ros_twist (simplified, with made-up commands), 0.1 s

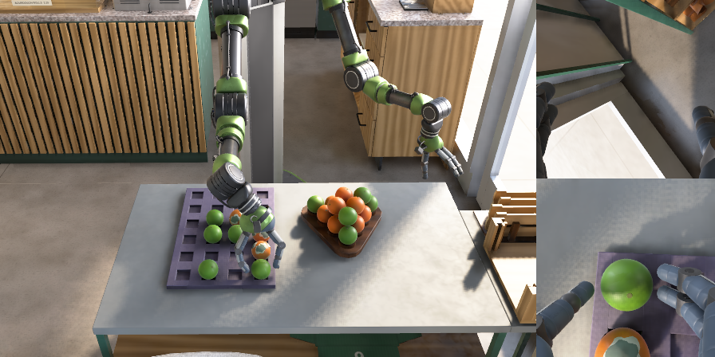R 722 -604 804, 44 -25 -86, -50 -86 -1, 61, tips 0 -40 145, 12 38 147, -12 38 147. L 687 221 704, 57 0 -82, -82 0 -57, 126, tips 0 75 145, 12 -74 147, -12 -74 147. Camera 1500 -1181 1781, -64 50 -59, 62 79 -1

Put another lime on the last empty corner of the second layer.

right_twist: {linear: {x: -0.002, y: 0.014, z: -0.001}, angular: {x: 0.00, y: 0.00, z: 0.00}}
right_gripper: {position: 0.061}
right_thumb: {thumb_x: 0.000, thumb_y: 0.000, thumb_z: 0.000}
right_index: {index_x: 0.000, index_y: 0.000, index_z: 0.000}
right_middle: {middle_x: 0.000, middle_y: 0.000, middle_z: 0.000}
left_twist: {linear: {x: 0.000, y: 0.000, z: 0.000}, angular: {x: 0.00, y: 0.00, z: 0.00}}
left_gripper: {position: 0.126}
left_thumb: {thumb_x: 0.000, thumb_y: 0.000, thumb_z: 0.000}
left_index: {index_x: 0.000, index_y: 0.000, index_z: 0.000}
left_middle: {middle_x: 0.000, middle_y: 0.000, middle_z: 0.000}
